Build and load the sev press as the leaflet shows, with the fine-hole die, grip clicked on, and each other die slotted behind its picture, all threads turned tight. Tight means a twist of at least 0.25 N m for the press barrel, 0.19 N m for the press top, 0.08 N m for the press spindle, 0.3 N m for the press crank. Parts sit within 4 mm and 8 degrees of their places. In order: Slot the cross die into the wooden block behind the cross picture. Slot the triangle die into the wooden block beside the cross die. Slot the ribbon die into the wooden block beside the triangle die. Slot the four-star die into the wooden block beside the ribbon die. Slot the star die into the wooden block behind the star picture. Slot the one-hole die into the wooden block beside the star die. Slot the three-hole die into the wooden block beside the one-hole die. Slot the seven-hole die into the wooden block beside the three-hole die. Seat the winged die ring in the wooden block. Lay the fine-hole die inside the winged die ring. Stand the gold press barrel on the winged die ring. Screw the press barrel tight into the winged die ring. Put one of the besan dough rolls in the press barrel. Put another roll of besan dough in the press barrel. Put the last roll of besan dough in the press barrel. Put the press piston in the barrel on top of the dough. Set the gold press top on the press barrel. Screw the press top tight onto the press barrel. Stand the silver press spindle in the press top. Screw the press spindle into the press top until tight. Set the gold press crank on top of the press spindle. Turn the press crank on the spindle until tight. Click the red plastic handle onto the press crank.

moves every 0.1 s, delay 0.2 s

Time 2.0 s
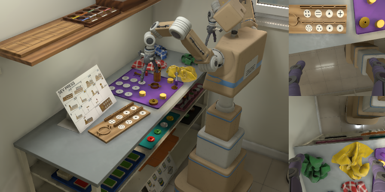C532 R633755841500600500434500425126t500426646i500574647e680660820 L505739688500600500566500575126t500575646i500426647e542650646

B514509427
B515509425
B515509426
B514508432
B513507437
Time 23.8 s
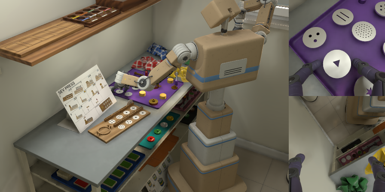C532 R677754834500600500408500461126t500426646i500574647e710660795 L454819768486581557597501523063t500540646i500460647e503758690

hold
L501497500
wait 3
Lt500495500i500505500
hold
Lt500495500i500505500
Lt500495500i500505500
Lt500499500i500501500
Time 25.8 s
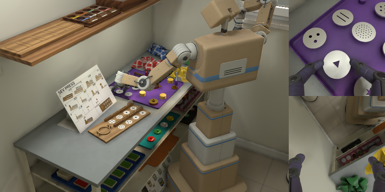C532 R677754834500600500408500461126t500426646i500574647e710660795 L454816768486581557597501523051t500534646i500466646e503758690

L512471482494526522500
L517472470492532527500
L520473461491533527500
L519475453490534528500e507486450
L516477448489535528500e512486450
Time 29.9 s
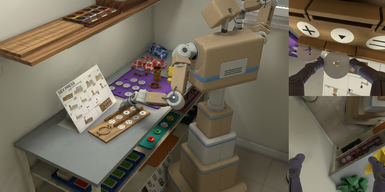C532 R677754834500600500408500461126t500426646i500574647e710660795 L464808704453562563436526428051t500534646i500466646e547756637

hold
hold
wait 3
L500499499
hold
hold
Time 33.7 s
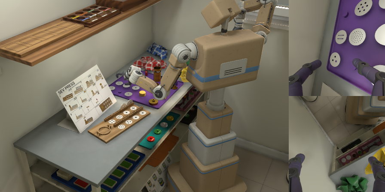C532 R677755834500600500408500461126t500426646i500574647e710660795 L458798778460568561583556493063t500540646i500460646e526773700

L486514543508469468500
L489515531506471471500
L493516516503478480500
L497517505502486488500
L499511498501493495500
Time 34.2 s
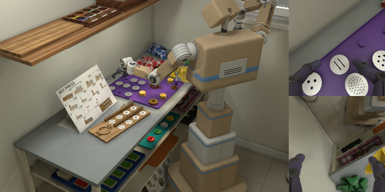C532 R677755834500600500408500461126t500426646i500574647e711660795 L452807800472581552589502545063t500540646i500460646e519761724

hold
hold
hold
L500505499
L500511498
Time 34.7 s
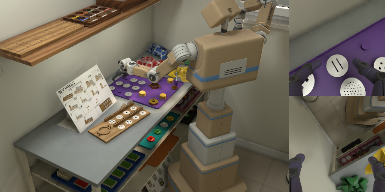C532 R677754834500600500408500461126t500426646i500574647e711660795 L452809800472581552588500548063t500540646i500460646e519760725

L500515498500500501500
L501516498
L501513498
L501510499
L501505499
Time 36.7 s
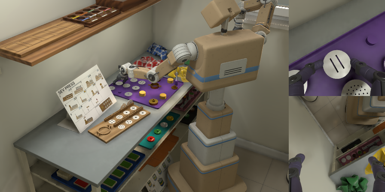C532 R677754834500600500408500461126t500426646i500574647e710660795 L452818799471581551588501548052t500535646i500466646e518760724

L502498498
hold
hold
hold
L500485499500501501500
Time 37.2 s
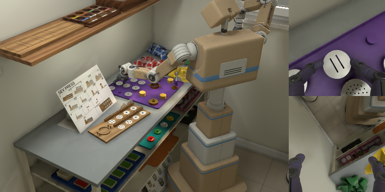C532 R677754834500600500408500461126t500426646i500574647e711660795 L452818799471581551588500548051t500534646i500466647e519761724

L501472497499504504500
L506470486497514514500
L510474473495524524500e510523465
L513477458492528528500
L514478446491529529500
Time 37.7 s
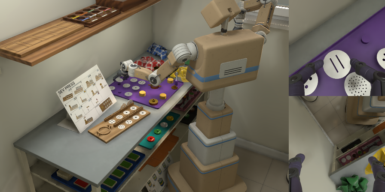C532 R677755834500600500408500461126t500426646i500574647e711660795 L454807794466577554593520531051t500534646i500466647e523767716

L511482442490527526500
L507485439489527526500e502507448
L502488439488526524500
L499491438487525523500
L497493437486525523500
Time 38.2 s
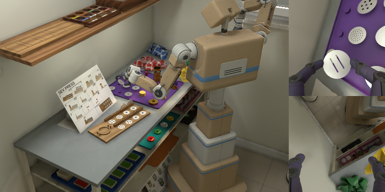C532 R677754834500600500408500461126t500426646i500574647e710660795 L458798760457568560569567474051t500534646i500466647e527774688

L495495437485525522500
L494496438485524521500
L495497437484524521500
L497499437484523520500
L499500438484522518500
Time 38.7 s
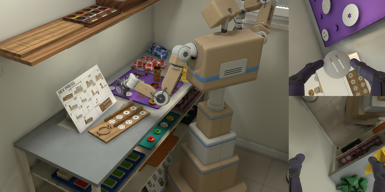C532 R677754834500600500408500461126t500426646i500574647e710660795 L455796730456567560524573437051t500534646i500466647e528766658

L501501438483523518500e510479466
L503502440482524517500
L506504443480526517500
L506506450479528517500
L502507469483524513500
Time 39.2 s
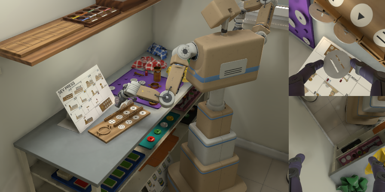C532 R677754834500600500408500461126t500426646i500574647e710660795 L456798698460572557469548418051t500534646i500466647e533754639

L498508488488517508500
L496509500493509504500
L495509504
L497505503
hold
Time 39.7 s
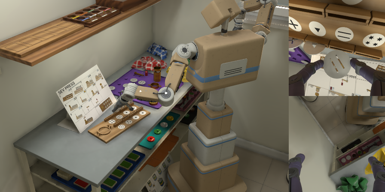C532 R676754834500600500408500461126t500426646i500574647e710660795 L454804691465577553442527423051t500534646i500466647e530749636

hold
hold
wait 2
L501498500
L501499501
hold
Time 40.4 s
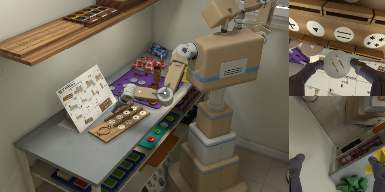C532 R677754834500600500408500461126t500426646i500574647e710660795 L454804691464577553442527423051t500534646i500466647e530749637

hold
L501498499
hold
L500499500500501501500
L497501501
L496502501500501500500
L497501502
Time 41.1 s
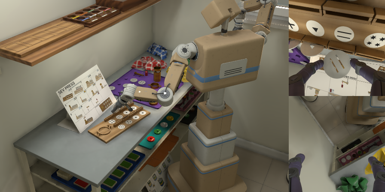C532 R677754834500600500408500461126t500426646i500574647e710660795 L454805691464577553441526423051t500534646i500466647e529749637

L498500502
hold
hold
hold
L501500500
L500501501
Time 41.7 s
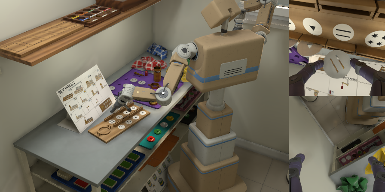C532 R677754834500600500408500461126t500426646i500574647e710660795 L452806692465577554441526424051t500534646i500466647e527749638

L499501502
L498501501
L500500500502499502500
L503500498503500505500
L505501496505500507500
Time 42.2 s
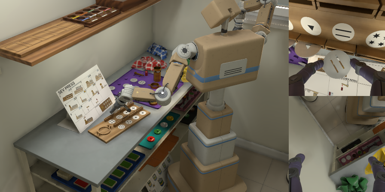C532 R676754834500600500408500461126t500426646i500574647e710660795 L451807693463575555441527424051t500534646i500466647e527750639

L505502496507500509500
L505503496508500510500
L504504496507501509500
L503503497505501506500
L502501498504500504500
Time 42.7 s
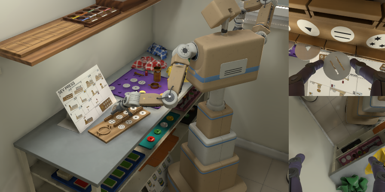C532 R677754834500600500408500461126t500426646i500574647e710660795 L453808692453562563436526428050t500534646i500467647e538755639

hold
hold
hold
L501497500
L501495500
L501493499
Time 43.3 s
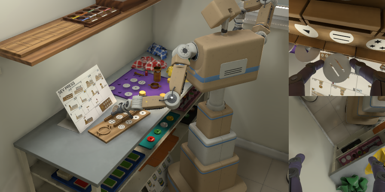C532 R677754834500600500408500461126t500426646i500574647e710660795 L453808691452559565436526428050t500533646i500467647e540757639

L501492499
L501492499
L501494499
L501496499
hold
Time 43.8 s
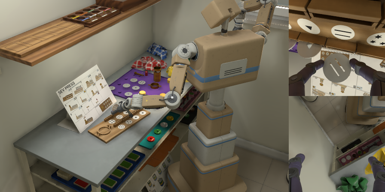C532 R677754834500600500408500461126t500426646i500574647e710660795 L453805692452559565436526428050t500533646i500467647e540756638

hold
hold
L501490500501499499500
L500482502503497497500
L499480512508491490500e497505506
L498482524513484483500
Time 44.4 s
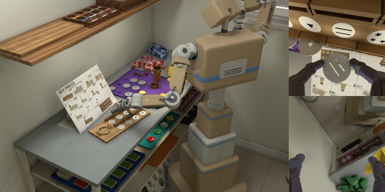C532 R677754834500600500408500461126t500426646i500574647e710660795 L453803692452559565437528428050t500533646i500467647e540755638

L498486540516480478500
L498489553517478475500
L499493558516479475500
L501496560516479476500
L503499559515480476500
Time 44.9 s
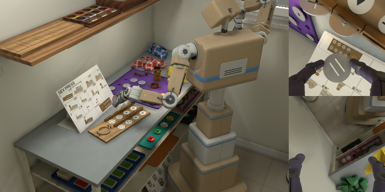C532 R677754834500600500408500461126t500426646i500574647e710660795 L452796715453561564484565426050t500533646i500467647e533763650

L505502559515479475500
L505504558514479475500e486515548
L505505558513479476500e489513552
L505505560512478475500e490510556
L504506559512478474500e492506558
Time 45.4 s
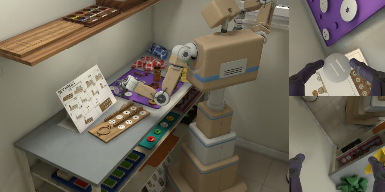C532 R677754834500600500408500461126t500426646i500574647e710660795 L454798747457565562542576450050t500533646i500467647e526771673

L502507558511478475500
L500507558510477475500
L498508557510476474500
L496509556509475474500
L494510555508473473500
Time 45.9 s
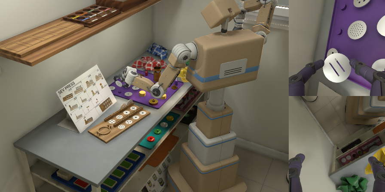C532 R677754834500600500408500461126t500426646i500574647e710660795 L454802776463572559583554487050t500533646i500467647e522771704

L492512548507472472500
L494512532505474475500
L496512516503478481500
L498514505502486489500
L500516499
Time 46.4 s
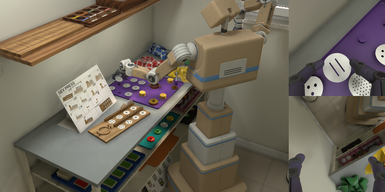C532 R677755834500600500408500461126t500426646i500574647e711660795 L451810801475581553592503538050t500533646i500467647e517758726

L500511498
hold
hold
hold
hold
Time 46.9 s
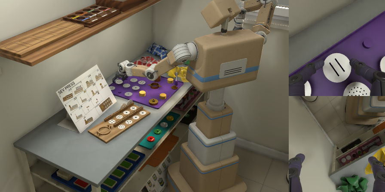C532 R677754834500600500408500461126t500426646i500574647e711660795 L451815801475581553591501542050t500533646i500467647e516757727

L502498498
L502498497
hold
Lt500492499i500514496
hold
hold
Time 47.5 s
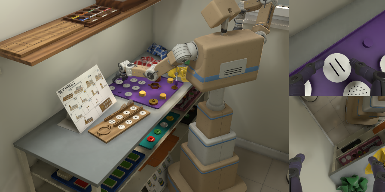C532 R677754834500600500408500461126t500426646i500574647e711660795 L451815801475581553591501542050t500534646i500467647e516758726

L501500499499499499500
L501502499498499498500
L500503499
L500503499499500499500
L501503498
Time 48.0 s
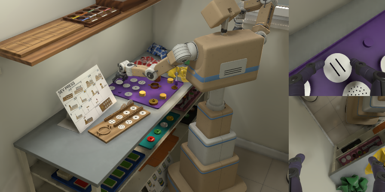C532 R677754834500600500408500461126t500426646i500574647e711660795 L451816801476583551590500543050t500534646i500468646e515756727

L502501499
L502500499
Lt500490499i500512498
hold
hold
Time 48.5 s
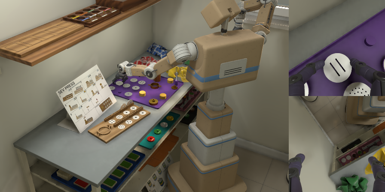C532 R677754834500600500408500461126t500426646i500574647e711660795 L451818801477583550590500543050t500534646i500468646e514755727

Lt500495499i500506499
Lt500501500i500501500
Lt500503500i500499500
Lt500505500i500497500
Lt500506500i500494500
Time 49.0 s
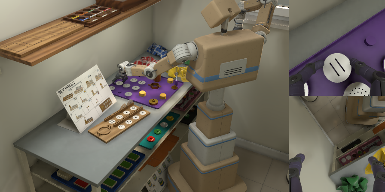C532 R677754834500600500408500461126t500426646i500574647e711660795 L451818801477583550590500543053t500536646i500466646e514755727

Lt500504500i500494500
hold
hold
hold
hold
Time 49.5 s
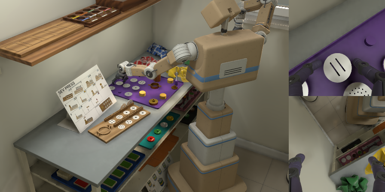C532 R677754834500600500408500461126t500426646i500574647e711660795 L451818801477583550590500543064t500541646i500460646e514755727

L501487499
L501476499
L501473498500496500500
L501476497500491500500
L503482496501483501500
L505489496502478502500
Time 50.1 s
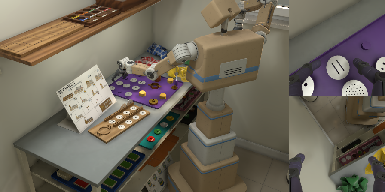C532 R677754834500600500408500461126t500426646i500574647e711660795 L451809801473583549588500548064t500541646i500460646e518758727

L505500497502482502500
L503508498502489502500
L501508498501495501500
hold
hold
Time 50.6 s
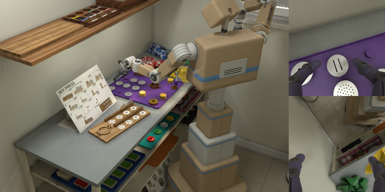C532 R677755834500600500408500461126t500426646i500574647e710660795 L452809800460581543572500569064t500541646i500460646e523763726

hold
L501504499
L501510499
L501515499
L500516499500500501500
L501514499
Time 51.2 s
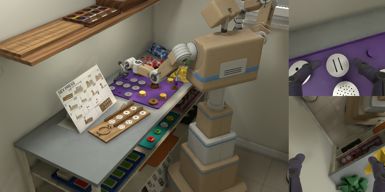C532 R677754834500600500408500461126t500426646i500574647e711660795 L452813800460581542572500569064t500541646i500460646e523763726

L501510499
L501504499
hold
hold
Lt500495499i500505500
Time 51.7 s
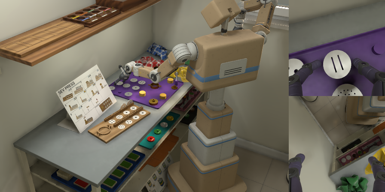C532 R677754834500600500408500461126t500426646i500574647e711660795 L452818800459581542572500569064t500541646i500460646e523762726

hold
Lt500495500i500505500
Lt500495500i500505500
Lt500499500i500505500
Lt500498500i500503500
Lt500495499i500508499
Lt500490498i500513497
hold
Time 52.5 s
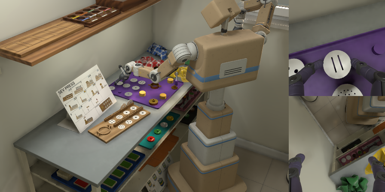C532 R677754834500600500408500461126t500426646i500574647e711660795 L452818800459581542572500569054t500536646i500465647e523762726

Lt500490498i500514497
hold
hold
L501486498500501501500e497500497
L501474496499505503500
L504473487495516512500
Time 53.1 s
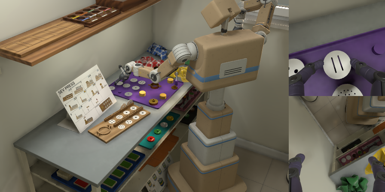C532 R677754834500600500408500461126t500426646i500574647e711660795 L452817800459581542572501569052t500535646i500466646e523763725

L507478476491527520500
L511480461488533525500
L513481449486534526500
L512482442486533526500e506514441
L509482439485532526500e503506441
